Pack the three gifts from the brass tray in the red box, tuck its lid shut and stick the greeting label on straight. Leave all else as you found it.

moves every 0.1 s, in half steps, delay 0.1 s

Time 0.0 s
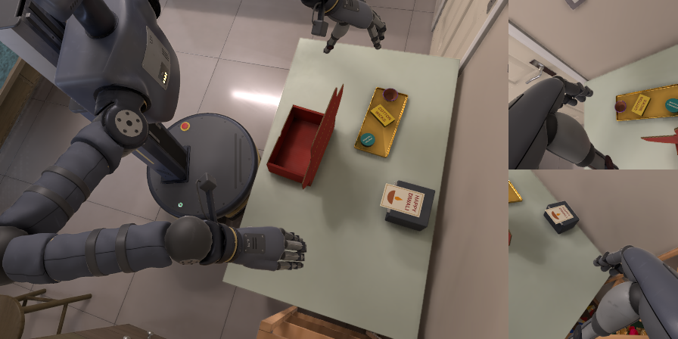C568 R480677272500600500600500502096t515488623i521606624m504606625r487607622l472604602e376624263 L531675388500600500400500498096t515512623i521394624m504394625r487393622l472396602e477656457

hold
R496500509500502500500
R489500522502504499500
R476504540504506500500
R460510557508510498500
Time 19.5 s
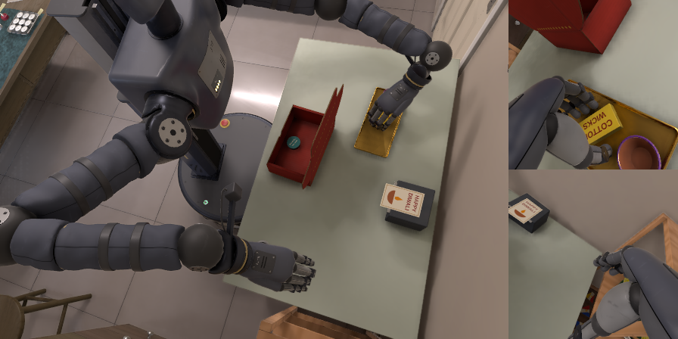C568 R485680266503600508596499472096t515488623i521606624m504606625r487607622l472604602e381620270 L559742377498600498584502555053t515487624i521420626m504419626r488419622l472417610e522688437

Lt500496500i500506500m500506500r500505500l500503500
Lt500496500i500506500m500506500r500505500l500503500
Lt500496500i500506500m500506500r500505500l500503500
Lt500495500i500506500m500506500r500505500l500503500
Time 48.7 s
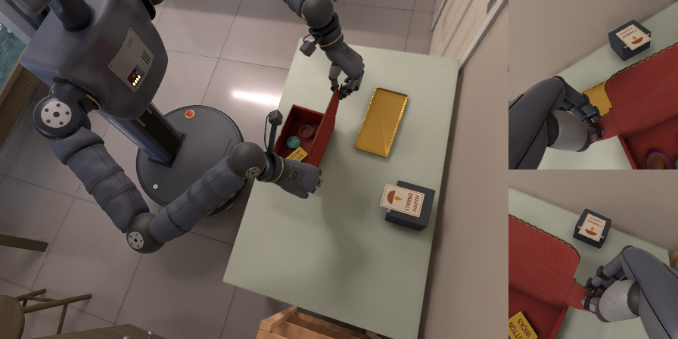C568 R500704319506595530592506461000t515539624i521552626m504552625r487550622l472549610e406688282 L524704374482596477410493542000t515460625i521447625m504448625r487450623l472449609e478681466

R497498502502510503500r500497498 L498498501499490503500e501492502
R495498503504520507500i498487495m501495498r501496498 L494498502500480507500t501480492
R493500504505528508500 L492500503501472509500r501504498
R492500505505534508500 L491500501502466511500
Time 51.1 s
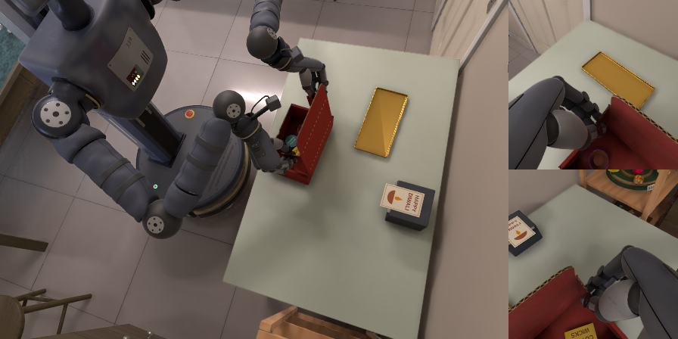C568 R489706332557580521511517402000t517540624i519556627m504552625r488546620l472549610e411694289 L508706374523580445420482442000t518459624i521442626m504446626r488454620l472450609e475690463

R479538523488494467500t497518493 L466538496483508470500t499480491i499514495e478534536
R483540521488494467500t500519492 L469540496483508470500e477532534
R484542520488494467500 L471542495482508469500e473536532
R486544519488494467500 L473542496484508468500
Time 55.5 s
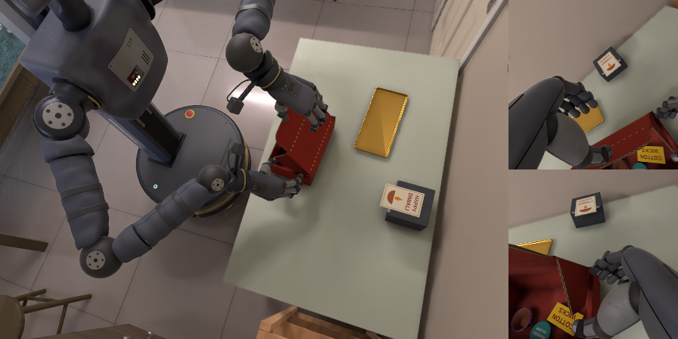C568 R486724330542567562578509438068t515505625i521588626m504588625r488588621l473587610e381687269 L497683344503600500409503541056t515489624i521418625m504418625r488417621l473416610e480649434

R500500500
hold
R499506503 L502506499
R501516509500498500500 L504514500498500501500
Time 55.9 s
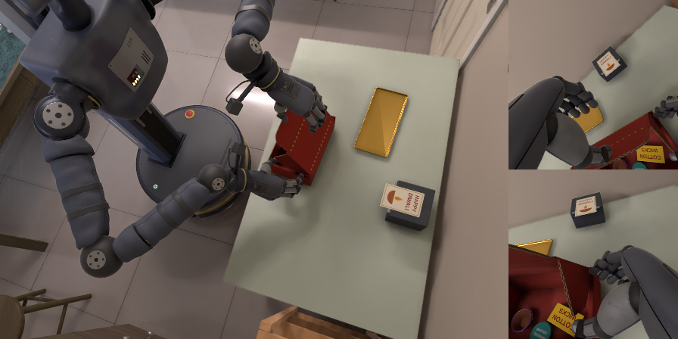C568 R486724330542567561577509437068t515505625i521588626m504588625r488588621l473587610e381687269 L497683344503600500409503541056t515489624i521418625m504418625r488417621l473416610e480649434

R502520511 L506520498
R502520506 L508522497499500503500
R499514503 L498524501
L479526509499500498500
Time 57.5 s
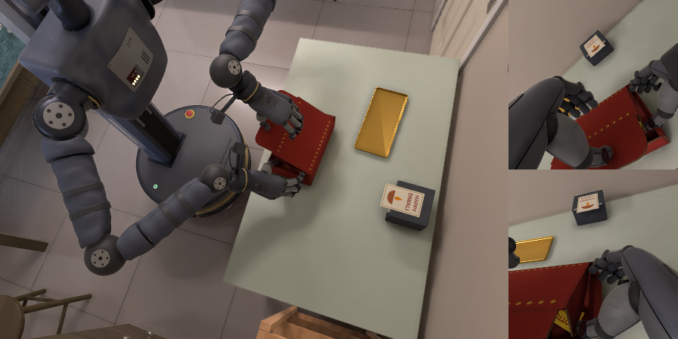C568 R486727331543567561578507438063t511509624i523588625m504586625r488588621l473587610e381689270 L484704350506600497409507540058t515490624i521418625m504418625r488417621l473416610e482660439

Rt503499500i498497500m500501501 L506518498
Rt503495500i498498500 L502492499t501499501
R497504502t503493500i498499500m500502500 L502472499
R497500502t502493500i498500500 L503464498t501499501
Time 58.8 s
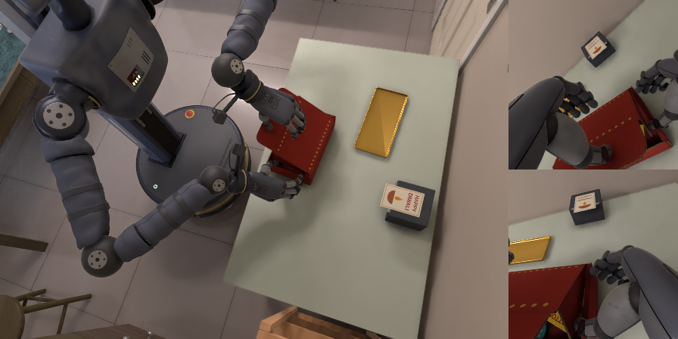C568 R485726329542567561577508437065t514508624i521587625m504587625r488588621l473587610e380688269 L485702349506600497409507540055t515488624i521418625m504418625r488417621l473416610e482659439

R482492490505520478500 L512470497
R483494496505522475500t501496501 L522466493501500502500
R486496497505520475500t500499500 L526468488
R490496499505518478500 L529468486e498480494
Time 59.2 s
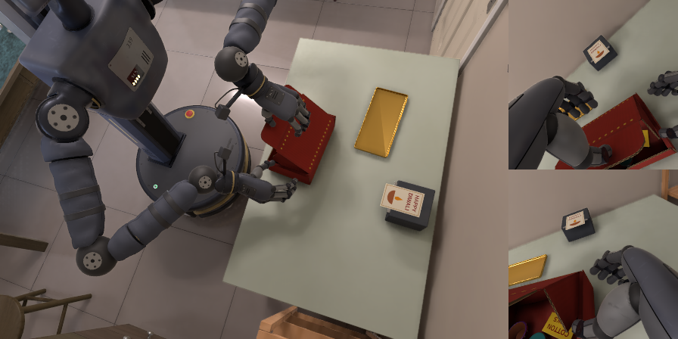C568 R482724327561557556569499427069t515504624i521588625m504588625r488588621l473587610e373694270 L489695348504600498409505541055t515488624i521418625m504418625r488417621l473416610e482657439

R493496500504512483500t500501500 L530472488e497478492
R497498499502506492500 L527478490
L518486491
R500500500 L508492495
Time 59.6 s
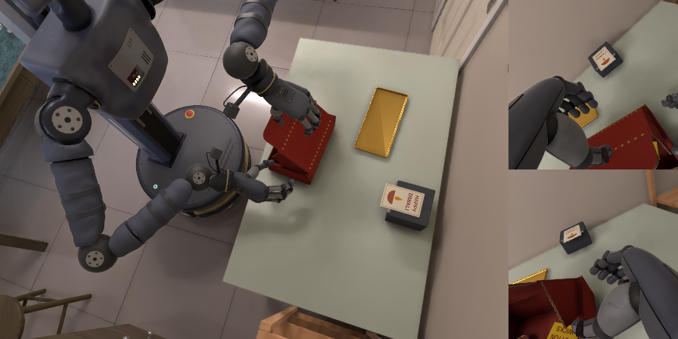C568 R482723327570549552562494422068t515505624i521588625m504588625r488588621l473587610e369701273 L495690345504600498409505541056t515488624i521418625m504418625r488417621l473416610e481653437

hold
hold
hold
R492502505 L499502503
R483502514e494498499 L497504502
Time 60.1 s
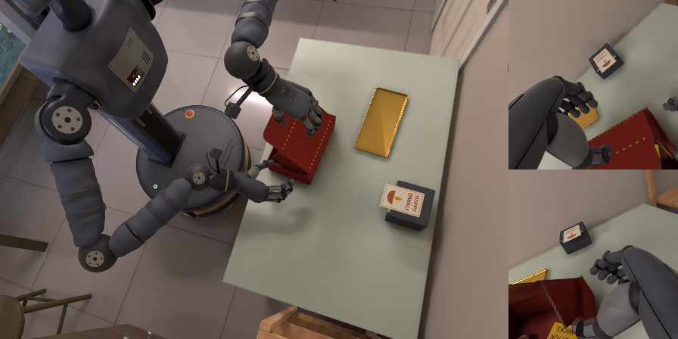C568 R482723327570549552562494422068t515505624i521588625m504588625r488588621l473587610e369701273 L495689345504600498409505541056t515488624i521418625m504418625r488417621l473416610e481653436

R483504518501502502500 L493506504
R494506520 L490506507
R512514523 L490508507501500502500
R527516520 L490508507
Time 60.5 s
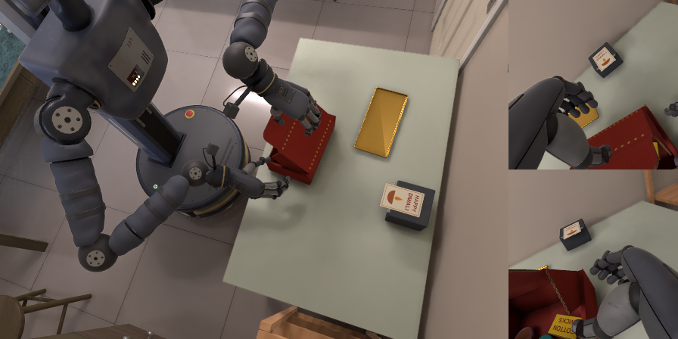C568 R479724330570549552562495422068t515505624i521588625m504588625r488588621l473587610e369702273 L494690346505600498409505541056t515488624i521418625m504418625r488417621l473416610e481653437

R533516514 L490510507
R533512510 L488510508501502502500
R529508505 L487508506
R524508501 L489506505501500502500
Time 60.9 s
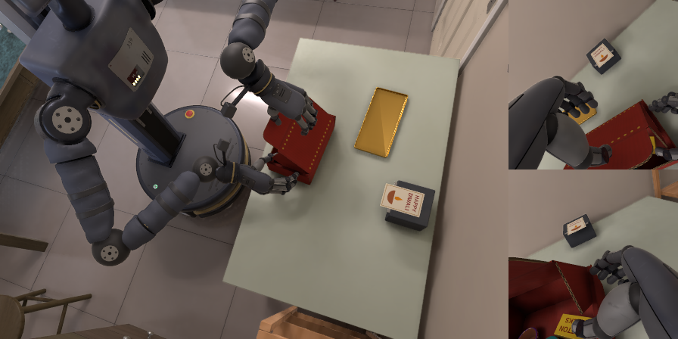C568 R486728334570549552562495422068t515505624i521588625m504588625r488588621l473587610e376707278 L491693348503600499409503542056t515488624i521418625m504418625r488417621l473416610e481655438

R513510499 L493506504
R503512501 L493506504
R499510503 L487514509499500498500
L477524512497500495500
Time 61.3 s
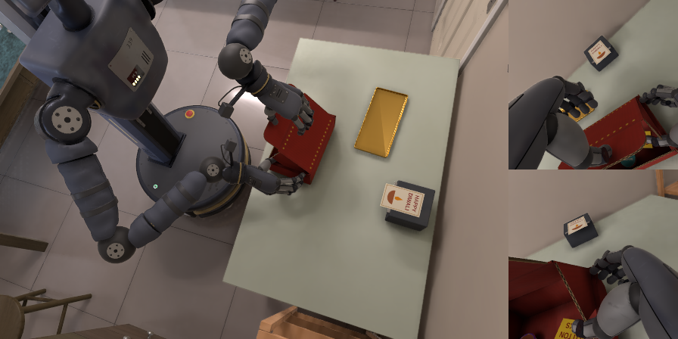C568 R489729333570549552562495422069t515505624i522589625m504588625r488588621l473587610e377708279 L489694348503600499409503541056t515488624i521418625m504418625r488417621l473416610e481655439

R501506502 L476528511497500495500t500501501
Ri498498500 L481528508t500502501
L487530506
L491532504
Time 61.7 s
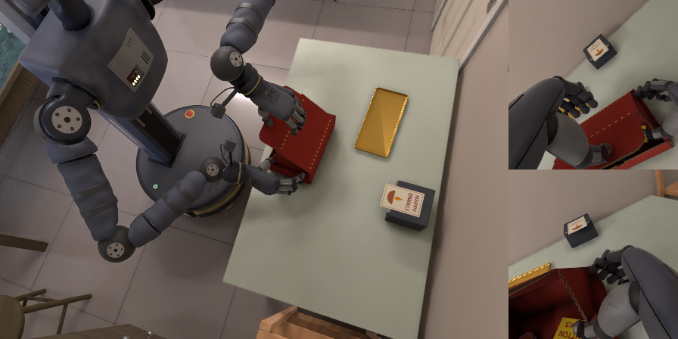C568 R488730334570549551562494422070t512504624i523590625m504588625r488588621l473587610e376708279 L485699350506600497409506541053t515486624i521418625m504418625r488417621l473416610e482659441

Rt504502500i497497500 L497524502499500498500t500504500
Rt505502500i496497500 L498514501t500504500
Lt500504500
Rt506502501i496496500
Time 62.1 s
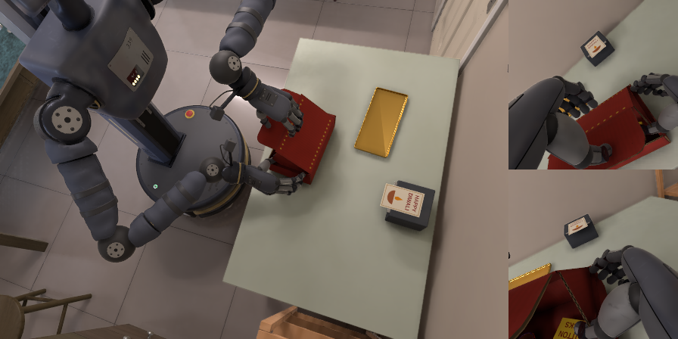C568 R488730334571549551562493422070t512505624i522590625m504588625r488588621l473587610e376709279 L484702351506600496409507541054t515487624i521418625m504418625r488417621l473416610e482660441

Rt507502501 L502508499t500505500
L503514501502500499500
Rt508503501i496495501 L503520501
Ri495495501 L503528501t500505500
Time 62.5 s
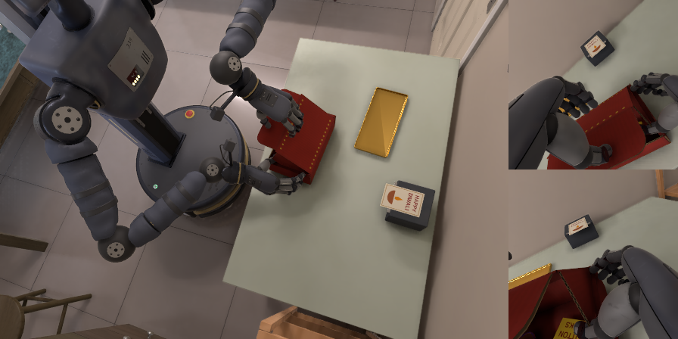C568 R488730334571548551562493422070t513504624i522590625m504588625r488588621l473588610e376709279 L484703351506600497409507541056t515488624i521418625m504418625r488417621l473416610e482661441

Rt508503501 L504532500499500498500e499512498
Ri495494500 L506534498e499512498
L508528497499500498500e499512498
L503508498t499502501e500504500
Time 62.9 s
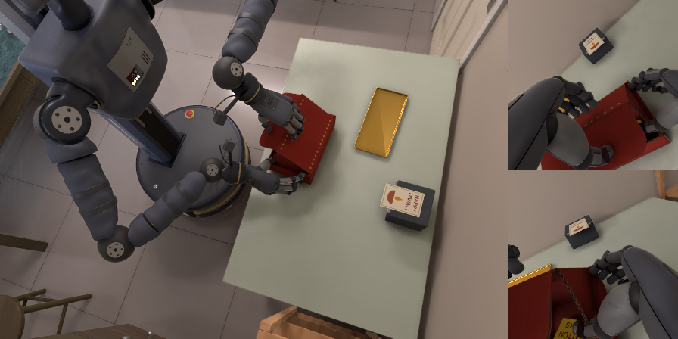C568 R488729334571548551562492422069t515505625i521589626m504588625r488588621l473588610e376708279 L485708351507600496409508541058t515491624i521418625m504418625r488417621l473416610e482663441

Rt506503500 L500486500e501488502
R500500500i496494499e507490493 L501470502500500500500t500500501
R500496500e507486493 L504466500t500499500
Rt502502500e507490496 L504478500
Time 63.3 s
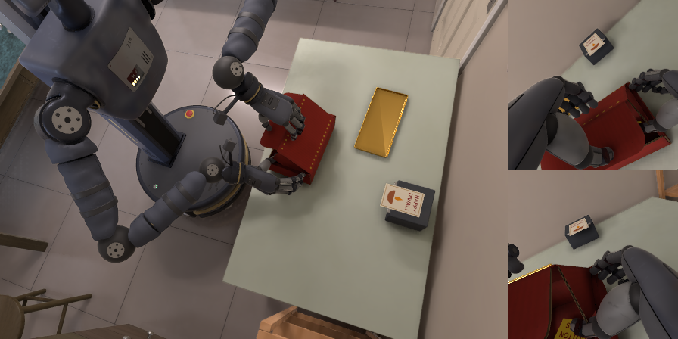C568 R488729334571548551562493422067t518506625i520589626m504588625r488588621l473588610e376708279 L485705351507600496409508541059t515491625i521418625m504418625r488417621l473416610e482661441

Rt501501500 L502492499t499498500
Rt500501500
Rt499500500i499497500
Rt498500500 Lt500498499
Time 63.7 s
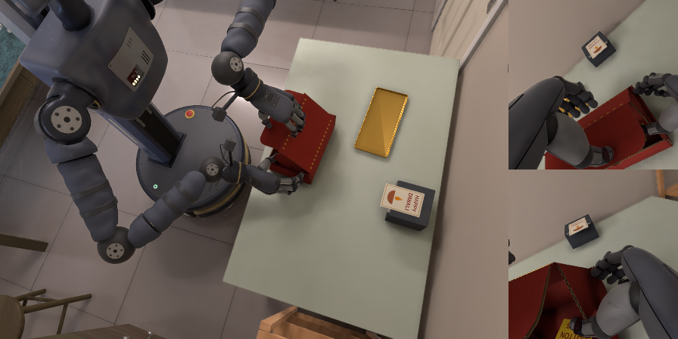C568 R488729333570549552562494422066t518507624i518586625m504588625r488588621l473588610e377707278 L485702351507600496409508541058t515490625i521418625m504418625r488417621l473416610e482659441

R490496499t498499500i500498500 Lt500497499
R478490495t498499500
R467482486t498499500i502501500
R461476480i502503500 Lt500498500
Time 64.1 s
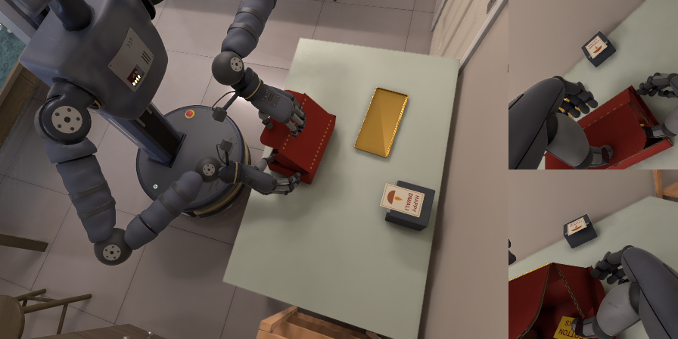C568 R485727333570549552562495422065t516506624i518585625m504588625r488588621l473588609e375706277 L485702351507600496409508541056t515489624i521418625m504418625r488417621l473416610e482659441

R459472474t499499500i502503500 Lt500498500
R469474470t499504500i501494500m500496500r500496500l499498500
R500486464500498507500t500512500i501487500m500488500r500488500l499491500
R533498459498496516500m500488500r500488500e522462483 Lt500498500
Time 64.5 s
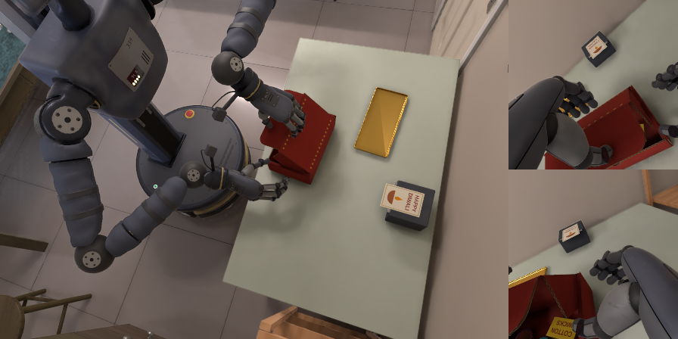C568 R478722327569550552562495422062t515508625i521583625m504586625r488586621l473585610e367700272 L485702351507600496409508541056t515489624i521418625m504418625r488417621l473416610e482659441

R564508459498496523500t500509500i500495500m500495500r500495500l500495498e553462490 Lt500498500
R582514461497496528500t500503500i500498500m500496500r500497500e575464499
R590512466497496533500t500499500i500500501m500499500l500498500
R590506470497494535500t500508499i500495500m500496500
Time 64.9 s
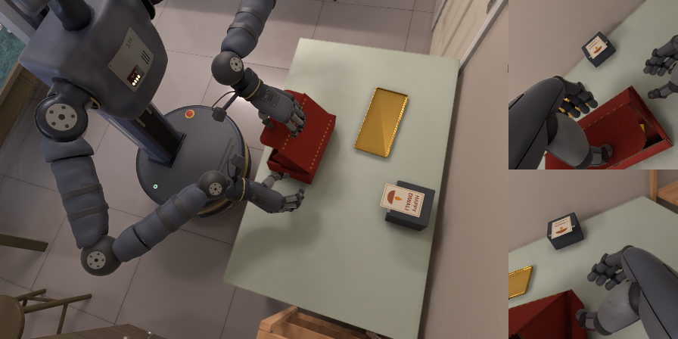C568 R494725317555564553564507424043t515518625i521575625m504576625r488576621l473578609e382691271 L485702350507600496409508541056t515488624i521418625m504418625r488417621l473416610e482659441

R588500481498494537500t500501500i500499500m499500500
R583498496498494537500m500499500
R571508521498492537500i500502500
R557520540498492537500t500499500
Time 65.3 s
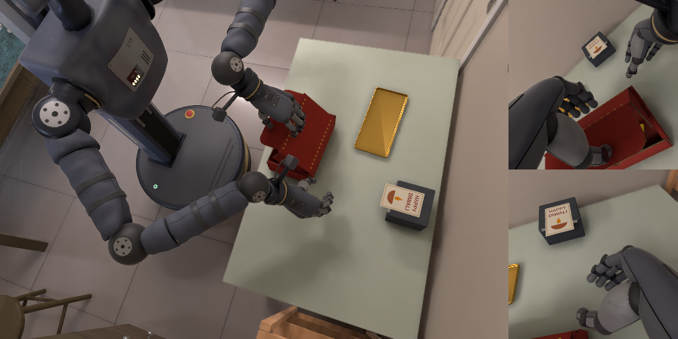C568 R510725315536576554564522427039t515520625i521573625m504575625r488575621l472577609e398684276 L485702350507600496409508541056t515488624i521418625m504418625r488417621l473416610e482659441

R535530551496492531500e576486555 Lt501498501
R516536554496492524500e554494546 L500504500
R499530543499496513500e526502526 L500514500
R491520527 L500526500t500498500
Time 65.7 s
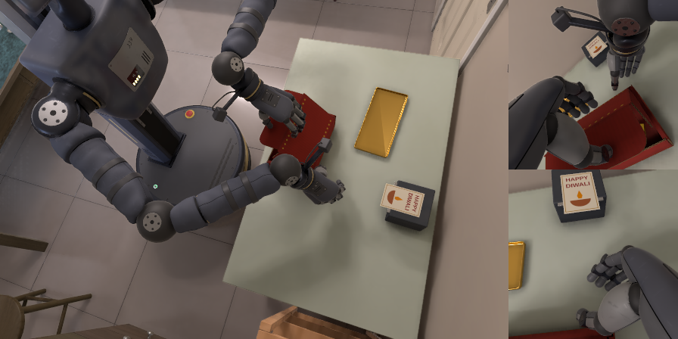C568 R515732326516582555563534430040t515519624i521574625m504574625r488575621l472577609e415682287 L485703351507600496409508541056t515488625i521418625m504418625r488417621l473416610e482659441

R492510510 L502532499
L503530498
L506530498501500502500
L509530496502500503500t500498499
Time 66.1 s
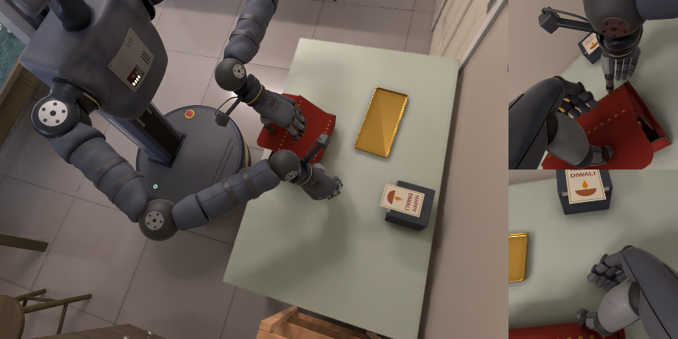C568 R514734329516582555563535430040t515519624i521574625m504574625r488575621l472577609e416682288 L485709350506600496409507541057t515489625i521418625m504418625r488417621l473416610e482662441

L511524495t500497499
L509516496499500498500
L508512497500500496500
L506512498500500496500t501494500
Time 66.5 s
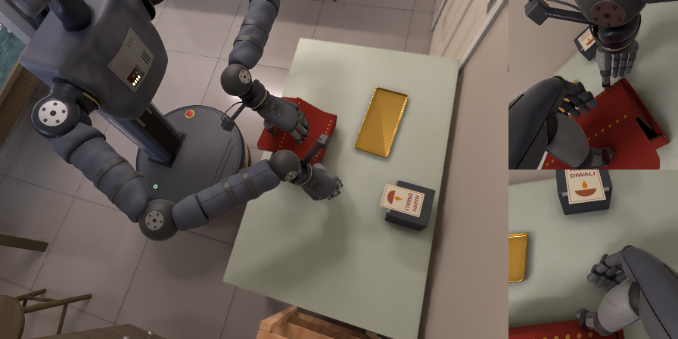C568 R514734329516582555563535430039t516520624i521574625m504574625r488575621l472577609e416682288 L487713350505600497409506541059t515492624i521418625m504418625r488417621l473416610e482665441

Rt499499500 L505514497497500495500t501493500
L506514498497500495500t501492500
L506514498497500495500t501491500
Rt499498500 L508514497
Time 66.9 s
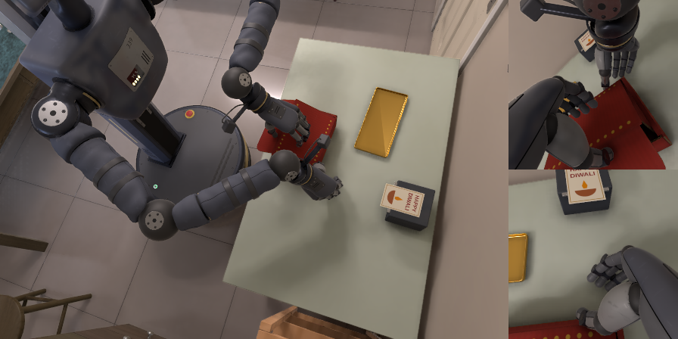C568 R514734329516582555563535430039t516520624i521574625m504574625r488575621l472577609e416682288 L488715349508600496409509541059t515492624i521418625m504418625r488417621l473416610e482667441

Rt498498500 L508512497t500491500
Lt500492500
Rt498498500 Lt500493500
hold
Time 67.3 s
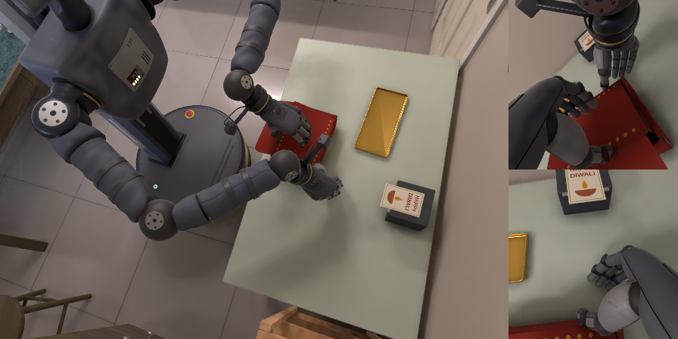C568 R514734329516582555563535430039t515520624i521574625m504574625r488575621l472577609e416682288 L489717349509600495409510541055t515487624i521418625m504418625r488417621l473416610e481668441

hold
Lt500496500
Rt498498500 L500500500t500497500
Le496536500
Lt500498500e488574500
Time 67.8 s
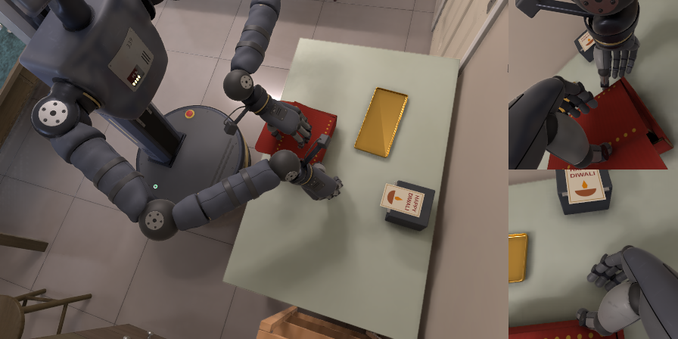C568 R514734329516582555562535430040t515520624i521574625m504574625r488575621l472577609e416682288 L489717349509599495409510541053t515485624i521418625m504418625r488417621l473416610e481668441

Le481590496
Rt499498500 Lt500501500e476588492
L499500498t500502500e471586488
Lt500503500e466584484
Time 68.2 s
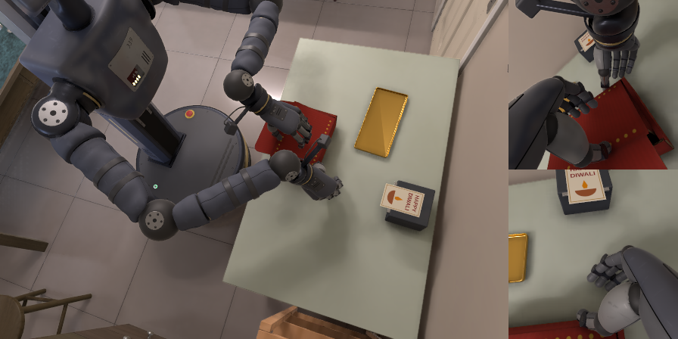C568 R514734329516582555562535430041t515519624i521574625m504574625r488575621l472577609e416682288 L489717349509599495409510541051t515484624i521418625m504418625r488417621l473416610e478685440

Lt500504500e461580480
Lt500504500e454576477
Lt500504500e449572473
Rt501500500 Lt500504500e446568468
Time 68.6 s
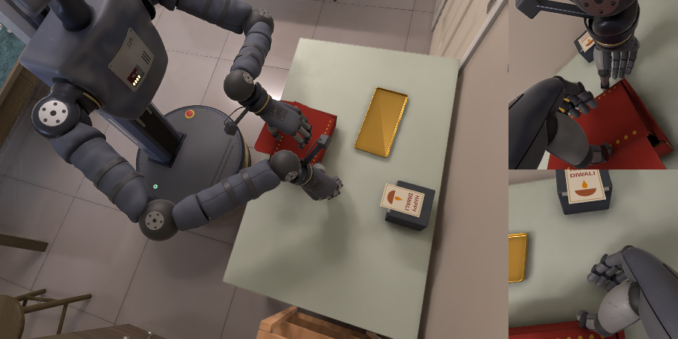C568 R514734329516582555563535430041t514518624i521574625m504574625r488575621l472577609e416682288 L489717349509600495409510541054t515487624i521418625m504418625r488417621l473416610e470702436

Rt501501500 Le442564466
Le439558461
Lt500503500e435552459
Rt500501500 L500500500501500497500t499500500i500502500m500502500r500502500e434544457
